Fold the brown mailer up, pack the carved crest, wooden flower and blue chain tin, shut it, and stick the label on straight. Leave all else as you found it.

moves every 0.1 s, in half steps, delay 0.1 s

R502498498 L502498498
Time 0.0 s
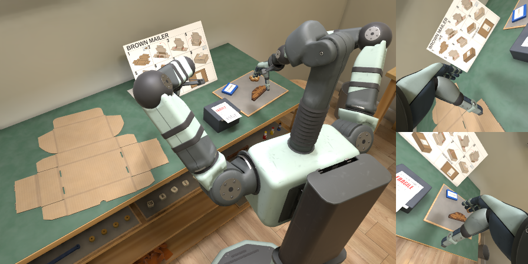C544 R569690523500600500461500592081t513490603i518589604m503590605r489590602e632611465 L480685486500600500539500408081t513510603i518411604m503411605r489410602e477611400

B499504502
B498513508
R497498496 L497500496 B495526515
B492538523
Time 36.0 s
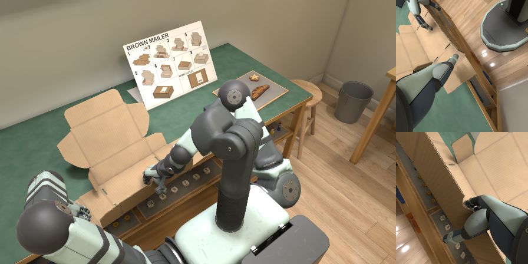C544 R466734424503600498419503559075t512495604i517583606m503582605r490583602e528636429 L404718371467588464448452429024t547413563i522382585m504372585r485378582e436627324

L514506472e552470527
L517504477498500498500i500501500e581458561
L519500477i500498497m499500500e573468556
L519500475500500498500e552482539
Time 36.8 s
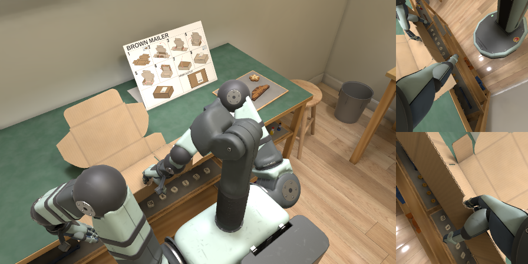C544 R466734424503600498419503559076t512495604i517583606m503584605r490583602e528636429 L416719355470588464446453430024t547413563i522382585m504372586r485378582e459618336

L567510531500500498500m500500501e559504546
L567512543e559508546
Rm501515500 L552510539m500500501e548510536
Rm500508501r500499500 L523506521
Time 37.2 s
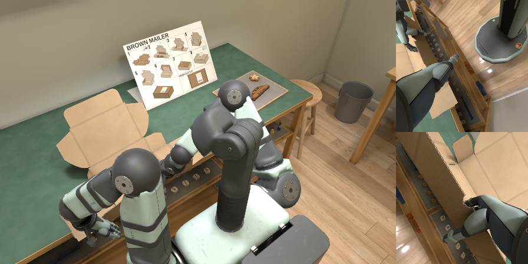C544 R466734424502600498419503559076t512496605i517583606m504585605r490583602e528636429 L431721361471588464446453430024t547413563i522382585m504371586r485378582e473618347

Rt500504501i500497501m500500501r500496500
Rt500509501i500495501m499496501r500495500
Rt500511501i500494501m500496501 Lm500500499
Rt500508501
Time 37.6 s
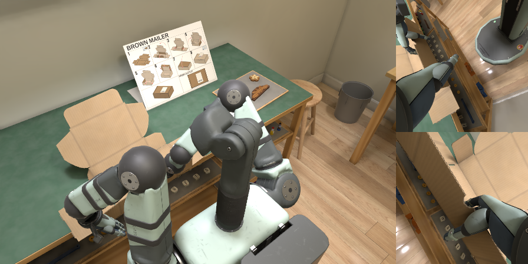C544 R465734424502600498419503559068t512501606i517581606m503582604r490579602e528636429 L432721363471589464446454430024t547413563i522382585m504371586r485378582e476619349

Rt500502500i500497500r500498500 Li500501500
Rt500498500i500498500 Li501498497
Rt500495499i500499500 L496500503
Rt500495499m500500501r500499500 L470498518498502500500
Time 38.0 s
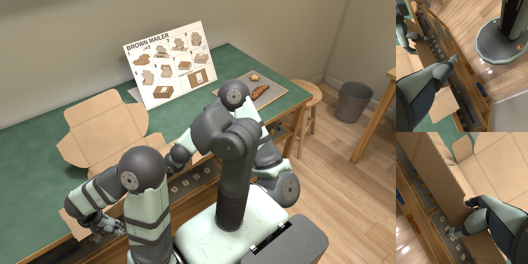C544 R465734425502600498419503559063t512504606i517580606m503581604r490577602e528636429 L432721363471589464445454430023t547413563i522383586m504371585r485378582e476619349

Rt500495499i501500500 L441498539496504499500i500497496
L436496560492506497500
L447492570490510497500
Rt500498500 L463488582488514498500
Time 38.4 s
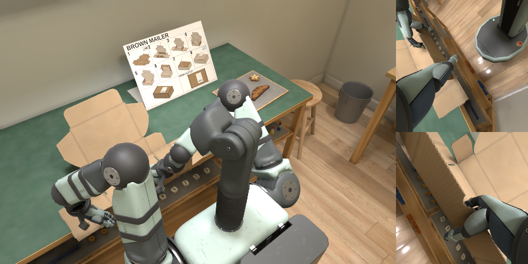C544 R465734424502600498419503559069t512499605i517580606m503581604r490577602e528636429 L422720372471587461442451434024t547413563i522382585m504371585r486378582e467621353

Ri500502500m500502501r500507500 L475488594488514498500
Rt501498500 L494494596487514496500
L513500591489514495500m500501501r498499498
Rt500500499i501500499m500499501r500494500 L532506568489514495500m499500501r500500499
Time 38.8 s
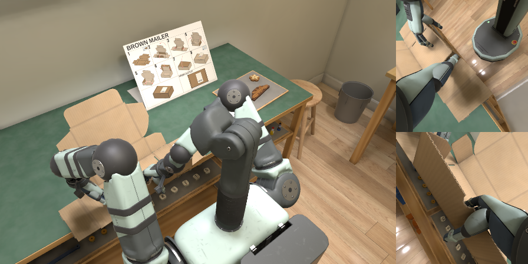C544 R465734424502600497419503559072t512497605i517581606m503581604r490582602e528636429 L418718390469584456434447446023t547413563i522382585m504373587r485378582e459627361

L543508546490514497500
Ri501500500 L540506525492512497500i501496495m500499499
L534502509495508497500
L524500501498504498500i501496494
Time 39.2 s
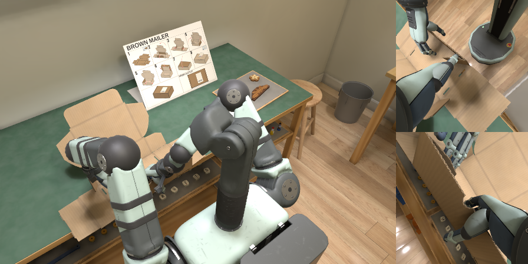C544 R465734424502600497419503558071t512497604i517580605m503581604r490576602e528636429 L426719399466581453429445456023t547413563i522382585m504372587r485379581e460631367

Li501496494
L481500497502496502500
L454498488508490503500i502497494
L444496462512486502500i502498495
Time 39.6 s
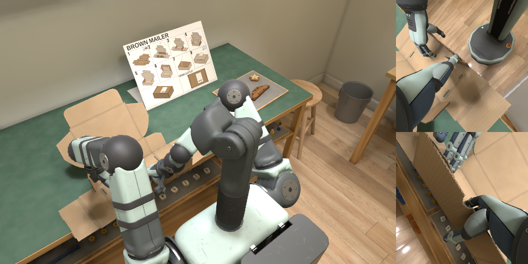C544 R465734424502600497419503558071t512497604i517581605m503581604r490576602e528636429 L425719399466582453430445455025t547413563i522380583m504372586r485378581e461630367

L450494430514484502500
L454504402528482496500i501499496
L455520385543482488500i499500500
L468536391549484479500i499499501
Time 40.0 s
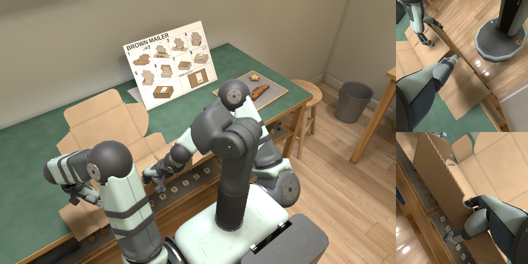C544 R465734424502600497419503558071t512497604i517581605m503581604r490576602e528636429 L415719382473589464436456438026t547413563i523379578m504372586r485378581e457626359

L485544407549484473500
L501552421546484467500i500501502
L510556432546484465500
L516558439544486465500e400566411
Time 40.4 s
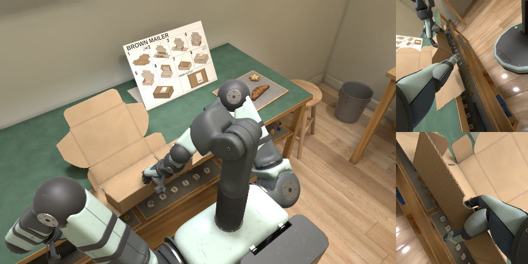C544 R465734424502600497419503559071t512497604i517581605m503581604r490576602e528636429 L413730364495600497439495421026t547413563i523378580m504372586r485378581e439626336

L516558445544486467500e407582418
L517568461538488470500
L515576480533490475500
L510578499526492482500
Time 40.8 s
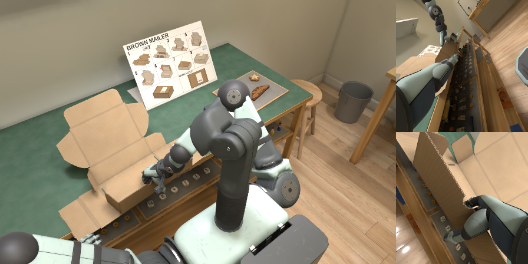C544 R465734424502600497419503559071t512497604i517581605m503581604r490576602e528636429 L417743355517595528450532420025t547413563i523379581m504372586r485378581e419643317

L504572516520494487500
L488548532513498492500
L474522544506498497500
L465506551
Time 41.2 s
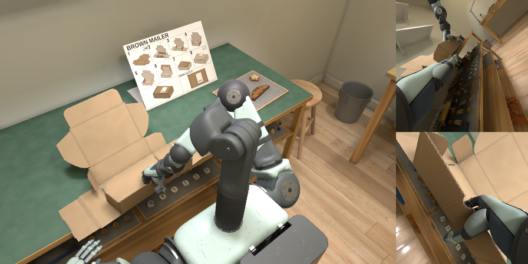C544 R465734424502600497419503559071t512497604i517581605m503581604r490576602e528636429 L416755359523588541455547424025t547413563i523379581m504372586r485378581e409664306

L463498552500500500500
L473476534
L486450516
L492436517502502500500
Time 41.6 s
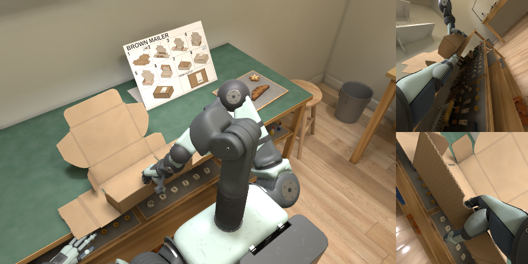C544 R465734424502600497419503559071t512497604i517581605m503581604r490576602e528636429 L410753367524588541456547424025t547413563i523379581m504372586r485378581e408667307

L492432529506508497500
L490430546509514493500
L492430558511516492500e499508490
L496430569513520490500m499498498
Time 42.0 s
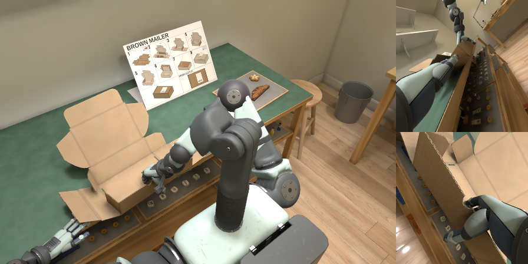C544 R465734424502600497419503559072t512497604i517581605m503581604r490576602e528636429 L408738374529585543452552429024t547413563i523379581m504373588r485378581e410661307

L501428579513524490500m499497497
L510430583509524493500
L518436584507520493500m499498498
L514458559505512495500m499498498
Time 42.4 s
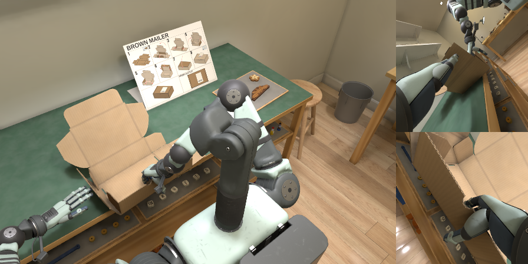C544 R465734424502600497419503559072t512497604i517581605m503581604r490576602e528636429 L410723390541580543445560442025t547413563i523379581m504372586r485378581e408665310

L505484523
hold
L502500500500500500500
Lm501501501
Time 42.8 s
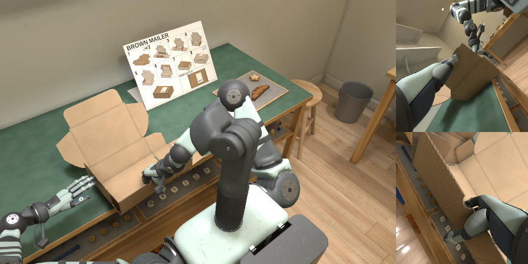C544 R465734424502600498419503559071t512497604i517581605m503581604r490576602e528636429 L411719395544578543444562445026t547413563i523379581m503370585r485378581e407667313

Lt510505501i499502501
Lt524527513i497505505m501505504r501501502
Lt521557527i496508507m500508505r502504504
Lt495582534i496508507m500514505r503508505
Lt455591521m500512502r503509505
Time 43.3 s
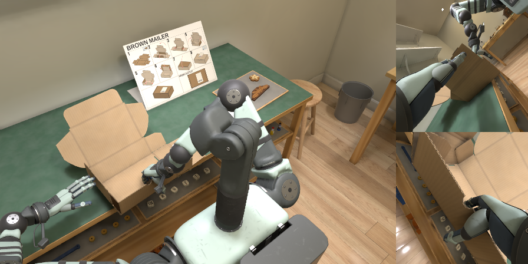C544 R465734424502600497419503559071t512497604i517581605m503581604r490576602e528636429 L411719395544578543444562445042t567434573i520384585m503375588r486379583e407667313

Lt447570504i499503502
Lt458541492m500503499
Lt479518490m500504499r501501500
Lt493507494m500504500
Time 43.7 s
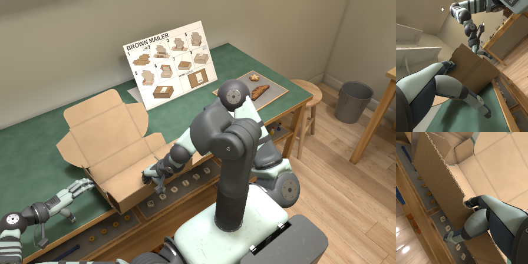C544 R465734424502600497419503559071t512497604i517581605m503581604r490576602e528636429 L411719395544578543444562445081t521524595i518389590m503387590r489388588e407667313

Lt495502496m500504500
L500498502t499500499i500502501m500501501r500502501
L503482506498502502500t499497503i500505504m500503504r500504503
L506460511t500497503i500503502m500500501r500506505
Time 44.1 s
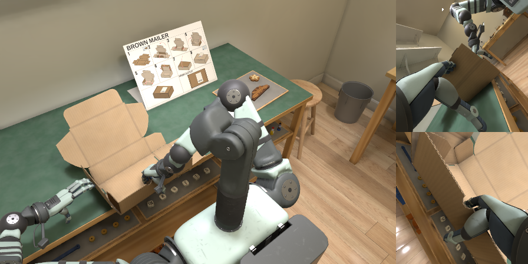C544 R465734424502600497419503559071t512497604i517581605m503581604r490576602e528636429 L411719395544578543444562445081t512531589i518390590m503391590r490389588e407667313

L520458525496502503500t500490507i499506504m500502502
L536470537497502505500t500484509i499508504m500504502r500504504e510470515
L544484540497502505500t501481510i499510505m500506503
L542494536497500505500t501481509i500511505m500506503r500503502
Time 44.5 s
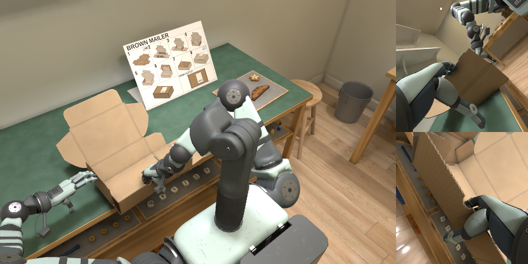C544 R465734424502600497419503559071t512497604i517581605m503581604r490576602e528636429 L415712400543580541441560445081t512522596i517397595m503394593r490395593e408661315

L535502531495500505500t501485505m500505502r500503502
L528508526495500505500t501486503i500507503m500505502r500503502
L523512523493500507500t500490502i500505503m500505503r500504502
L521514519493500507500t500490501i500507503m500506504r500504503
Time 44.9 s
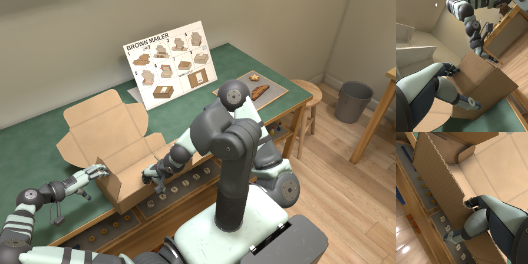C544 R465734424502600497419503559071t512497604i517581605m503581604r490576602e528636429 L422712406541583538439556444081t513502604i517408600m503400596r490398595e410656320

L518514516493500507500i500507503r500505503
L516514514493500507500t500491500i500509503m500506503r500505503
L514514514493500507500i500509503m500506503r500506503
L512512514495500507500t500487500i500515505m500512505r500506503
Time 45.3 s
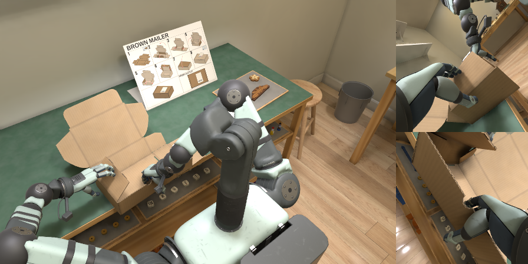C544 R465734424502600497419503559071t512497604i517581605m503581604r490576602e528636429 L426714409537586535437551441070t513491605i517412602m503406600r490404599e412653325

L512512512497500505500t501483499i500521504m500517504r500508503
L512510510497500505500t501483498i500521503m500516503r500510502
L507508509491500507500t501487497i500519500m500513501r500511501
L507506507488500512500t500495498i500510499m500505500r500511500
